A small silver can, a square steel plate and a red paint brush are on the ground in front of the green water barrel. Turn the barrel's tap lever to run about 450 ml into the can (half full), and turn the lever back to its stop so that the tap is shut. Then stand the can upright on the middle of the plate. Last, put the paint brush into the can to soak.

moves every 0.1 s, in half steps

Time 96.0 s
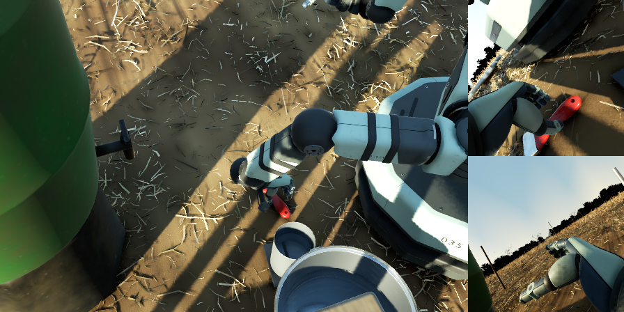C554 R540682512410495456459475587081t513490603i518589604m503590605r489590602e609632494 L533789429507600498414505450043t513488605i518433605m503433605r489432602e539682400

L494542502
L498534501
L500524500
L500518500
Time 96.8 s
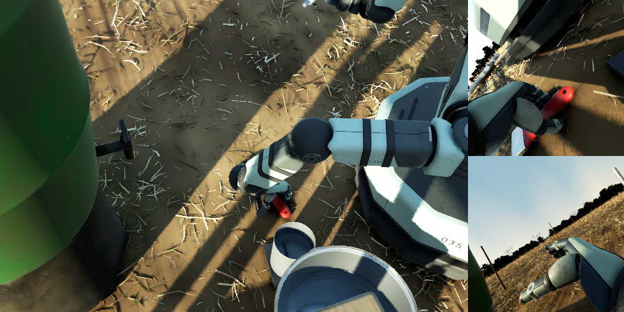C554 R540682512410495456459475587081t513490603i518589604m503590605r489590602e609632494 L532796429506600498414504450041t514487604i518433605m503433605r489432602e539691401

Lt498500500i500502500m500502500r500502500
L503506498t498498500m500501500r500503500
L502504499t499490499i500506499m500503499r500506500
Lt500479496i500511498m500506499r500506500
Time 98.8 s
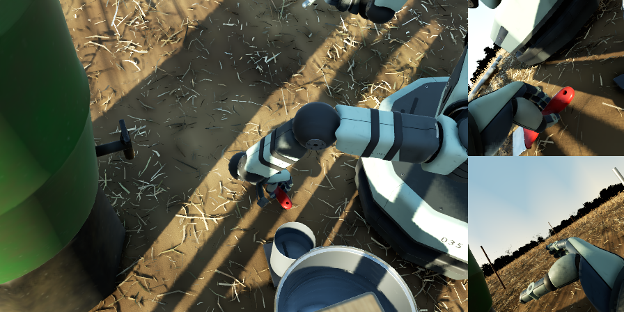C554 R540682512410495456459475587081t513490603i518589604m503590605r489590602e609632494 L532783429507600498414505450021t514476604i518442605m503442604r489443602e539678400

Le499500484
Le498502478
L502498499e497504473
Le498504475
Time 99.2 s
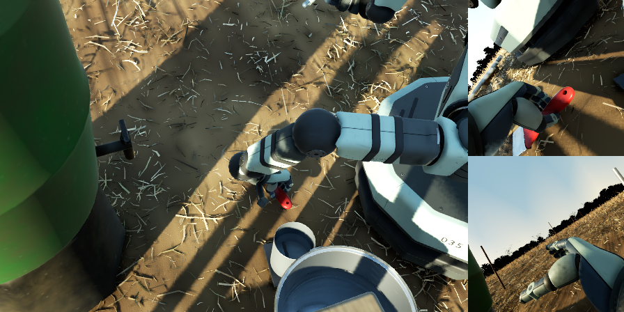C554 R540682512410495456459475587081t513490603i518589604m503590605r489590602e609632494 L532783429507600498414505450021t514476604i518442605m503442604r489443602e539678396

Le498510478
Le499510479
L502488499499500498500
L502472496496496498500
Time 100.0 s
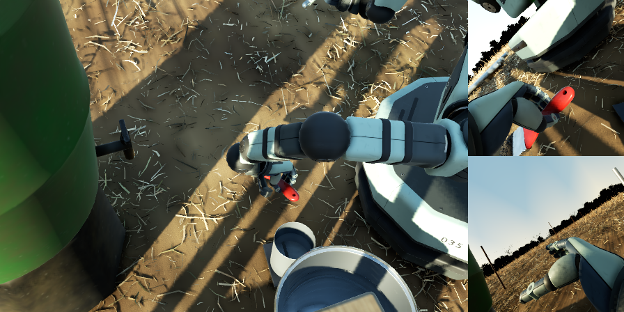C554 R540682512410495456459475587081t513490603i518589604m503590605r489590602e609632494 L534766424518598488419508441021t514476604i518442605m503442604r489443602e540670387

L511402472476480477500
L511404469476480477500
L513412468476480477500
L514418470478482476500
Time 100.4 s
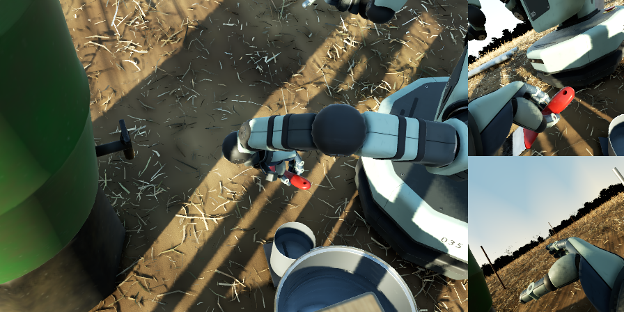C554 R540682512410495456459475587081t513490603i518589604m503590605r489590602e609632494 L537747417536590476430509429021t514476604i518442605m503442604r489443602e544660382

L513426468478482476500
L510432467476480477500
L512438466476480477500
L514444465476480477500
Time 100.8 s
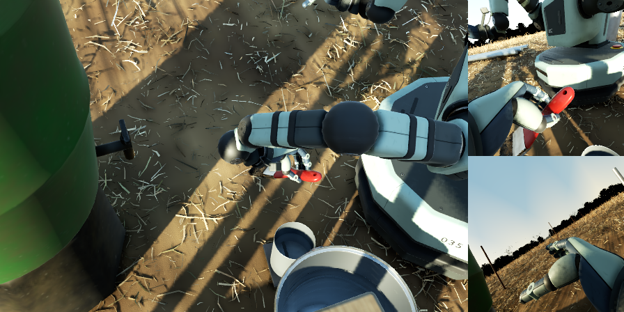C554 R540682512410495456459475587081t513490603i518589604m503590605r489590602e609632494 L540733410554578468443507418021t514476604i518442605m503442604r489443602e547654378

L514450465478480476500
L514458463478480476500
L516466462476482477500
L516470459476482477500e503494501
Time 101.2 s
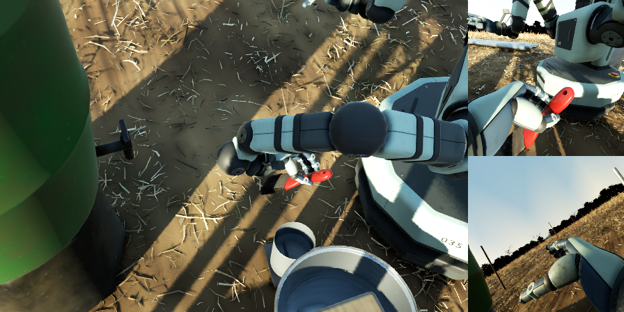C554 R540682512410495456459475587081t513490603i518589604m503590605r489590602e609632494 L543724402571561465456500410021t514476604i518442605m503442604r489443602e549651375

L517478456476482477500e501496502
L518484453476480477500e499500498
L519490452477480479500
L519498452477482479500
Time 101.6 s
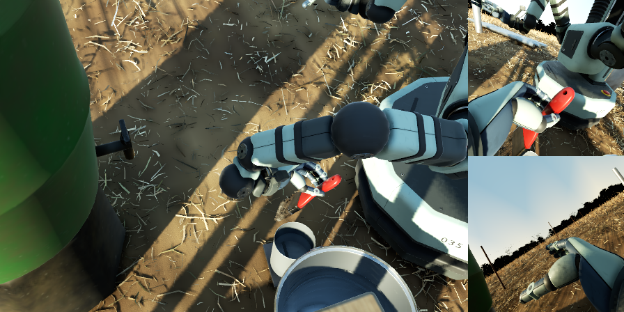C554 R540682512410495456459475587081t513490603i518589604m503590605r489590602e609631495 L548721392584543468469491405021t514476604i518442605m503442604r489443602e550650375

L518502458481484481500e493510507
L515504467486488485500
L509502480492494491500
L504500491
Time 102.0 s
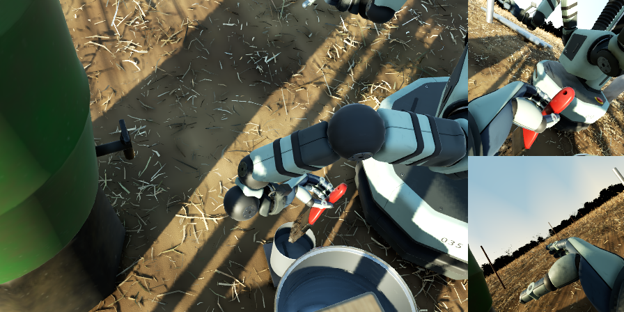C554 R540682512410495456459475587081t513490603i518589604m503590605r489590602e609632495 L550721386590532471475485404021t514476604i518442605m503442604r489443602e549652375

hold
L501498502498500501500
hold
hold
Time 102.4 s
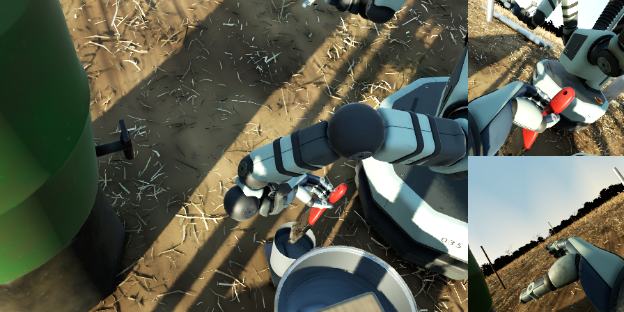C554 R540682512410495456459475587081t513490603i518589604m503590605r489590602e609632495 L550721386590532471475484405021t514476604i518442605m503442604r489443602e549652375

L502512499
L501528497501500502500
L500542496
L501546497
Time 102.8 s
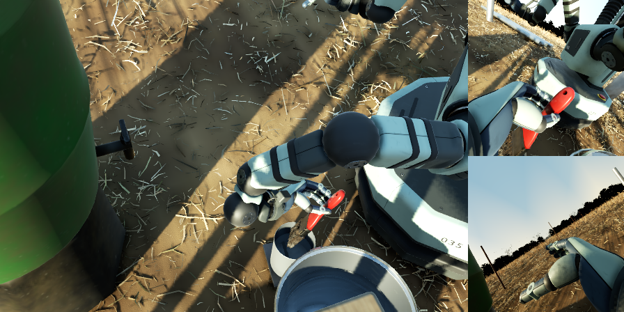C554 R540682512410495456459475587081t513490603i518589604m503590605r489590602e609632495 L550728385590532471475485404021t514476604i518442605m503442604r489443602e547656374

L501540497499500503500
L501530497
L502514499
hold
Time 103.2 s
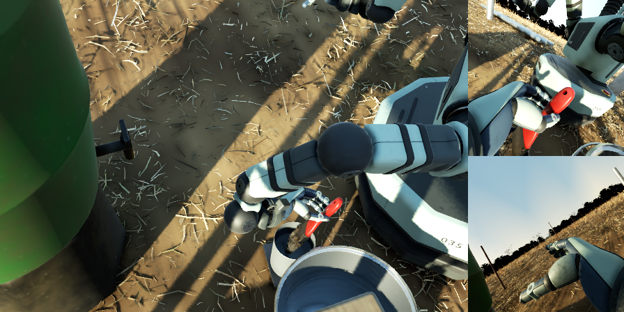C554 R540682512410495456459475587081t513490603i518589604m503590605r489590602e609632495 L550734385590533471475484405021t514476604i518442605m503442604r489443602e545661373

L501498502
hold
L500502500
L500518500
L499536498499500503500
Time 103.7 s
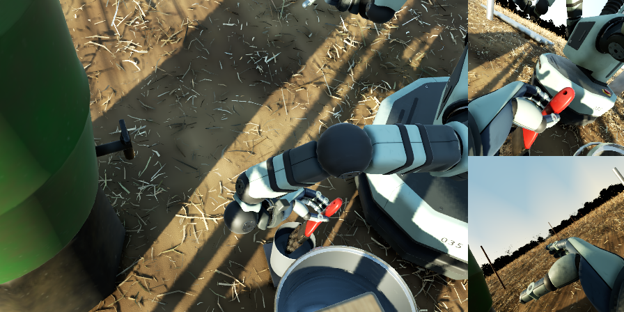C554 R540682512410495456459475587081t513490603i518589604m503590605r489590602e609631495 L550735385590533471475484404021t514476604i518442605m503442604r489443602e545662373

L497554499
L496560500499500503500
L497554499499500503500
L499542498
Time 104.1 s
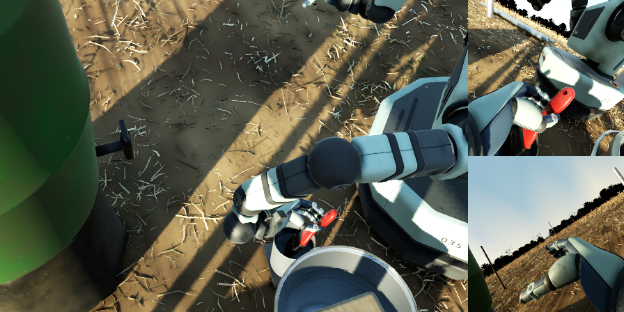C554 R540682512410495456459475587081t513490603i518589604m503590605r489590602e609632495 L549747385589534471475484405021t514476604i518442605m503442604r489443602e542671372

L498532501499500503500t501474489i499517494m501506498r501504499
L498530501499500503500t500480493i499514496m501504499r501503499
L498528501500500504500
L499524498
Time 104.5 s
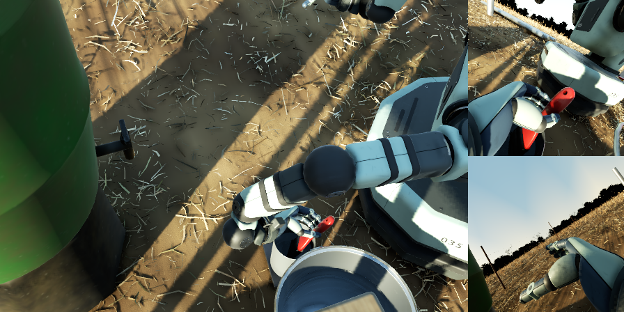C554 R540682512410495456459475587081t513490603i518589604m503590605r489590602e609631495 L549754385589536471475483405022t514476604i517442605m504442605r490443602e541676372

L500514500
hold
hold
hold
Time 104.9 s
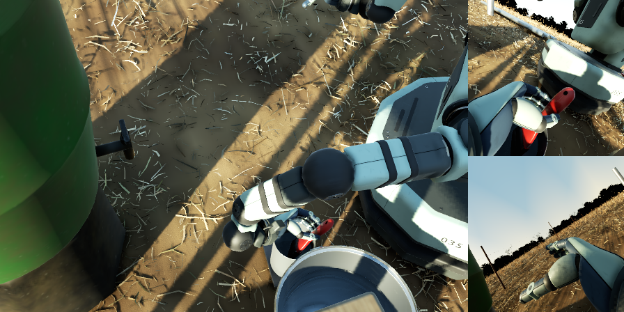C554 R540682512410495456459475587081t513490603i518589604m503590605r489590602e609631495 L549756385588537471475483405022t514476604i517442605m504442605r490443602e541678372

Lt500489497i500507498m500502499r500501500
Lt500499500i500501500m500501500r500501500
Lt500501500i500499500m500499500r500499500
Lm500499500
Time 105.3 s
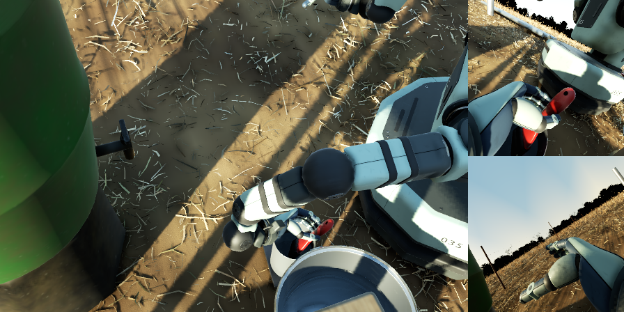C554 R540682512410495456459475587081t513490603i518589604m503590605r489590602e609632495 L549756385588537471475483405024t514478604i517441605m504442605r490443602e541678372

Lt500500499i500499500m500498500r500498500
Li500499500r500498500
Lt500505500i500495500m500495500r500495500
Lt499511500i500490500m500492500r500491500
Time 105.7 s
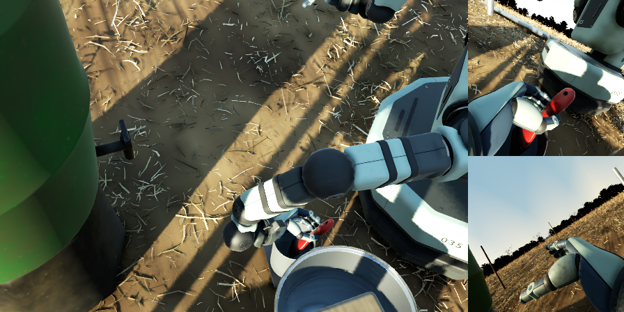C554 R540682512410495456459475587081t513490603i518589604m503590605r489590602e609632495 L549756385588537471475483405027t514479604i517440605m504440605r490441602e541678372

Lt499510501m500492500r500491500
Li500495500m500496500
Li501500500m500498500
Li500501500
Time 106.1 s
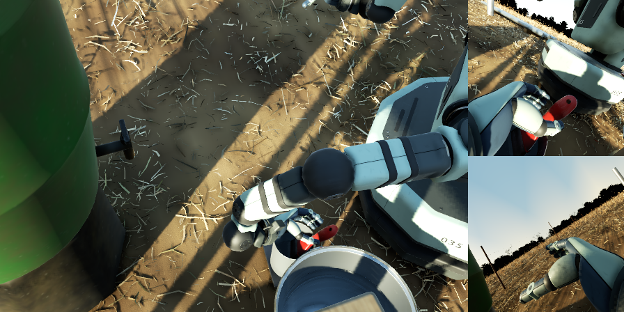C554 R540682512410495456459475587081t513490603i518589604m503590605r489590602e609632495 L549756385588537471475483405045t513489604i517431605m504432605r490432602e541678372

L494494502t500503500i500499500m500497500r500497500
L480488506499500503500t500506500i500494500m500494500r500494500e496502517
L467478511502500506500t500507500i500493500m500493500r500493500e495498522
L459470514503500508500
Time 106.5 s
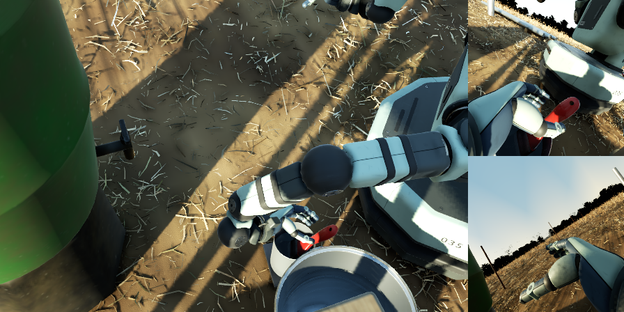C554 R540682512410495456459475587081t513490603i518589604m503590605r489590602e609632494 L545754386588538471476483404055t513494605i518427605m504427605r490426602e541678375

L457456515504500510500
L461440513503500512500
L465424513505500516500
L467412511506500520500
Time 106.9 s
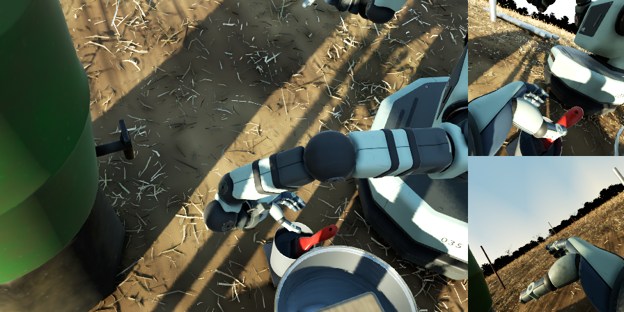C554 R540682512410495456459475587081t513490603i518589604m503590605r489590602e609632494 L536743389584547472477484404060t513497605i518425605m504425605r490424602e542669376

L469412510506500520500
L473420510506500517500
L478436509506500513500
L483452506504500510500
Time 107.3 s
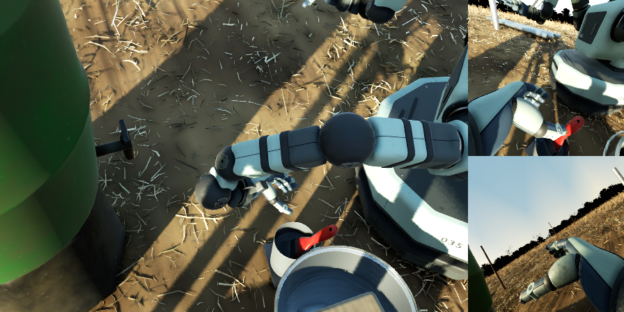C554 R540682512410495456459475587081t513490603i518589604m503590605r489590602e609632494 L531728391578558474479485403060t513497605i518425605m504425605r490424602e546657375

L490472504502500506500
hold
hold
hold
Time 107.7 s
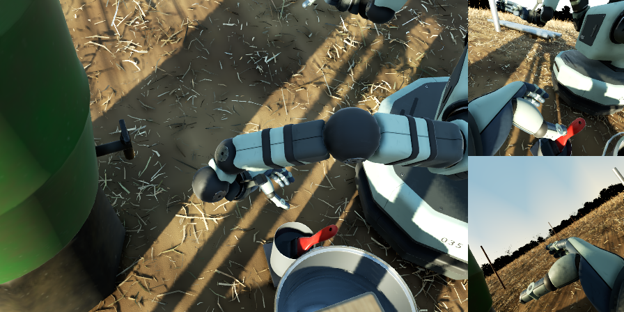C554 R540682512410495456459475587081t513490603i518589604m503590605r489590602e609632494 L529723391575561475480485403060t513497605i518425605m504425605r490424602e547655375

hold
hold
hold
hold
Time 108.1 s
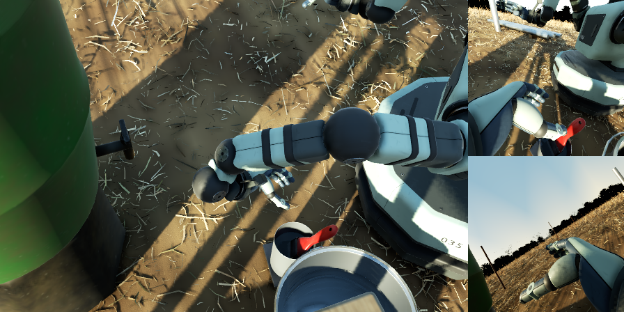C554 R540682512410495456459475587081t513490603i518589604m503590605r489590602e609632494 L529723391576561475480486403060t513497605i518425605m504425605r490424602e547655375

hold
hold
hold
hold
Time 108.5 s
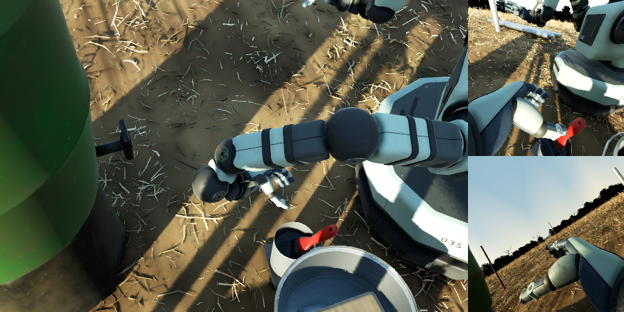C554 R540682512410495456459475587081t513490603i518589604m503590605r489590602e609632494 L529723391576561475480486403060t513497605i518425605m504425605r490424602e547655375

done
